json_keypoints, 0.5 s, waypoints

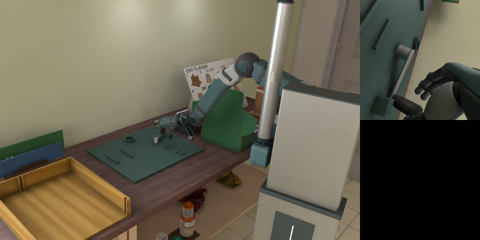R 149 737 867, 59 59 -55, -65 75 11, 42, tips 15 19 124, 21 76 126, 4 75 125. Base. Camera -1209 -151 1613, 79 46 -40, 52 -85 5
{"arm": {"points": [77.9, 666.5, 933.0, 168.9, 714.2, 863.7, 128.8, 760.8, 870.7], "thumb": [15.2, 18.5, 124.5], "index": [21.0, 75.7, 125.7], "middle": [3.8, 75.1, 125.5]}, "base": [0.0, 0.0, 0.000]}

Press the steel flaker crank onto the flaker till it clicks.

{"arm": {"points": [88.1, 677.6, 920.3, 179.9, 724.8, 851.8, 140.4, 771.4, 858.6], "thumb": [15.2, 19.0, 124.5], "index": [21.0, 75.6, 125.7], "middle": [3.7, 75.0, 125.5]}}
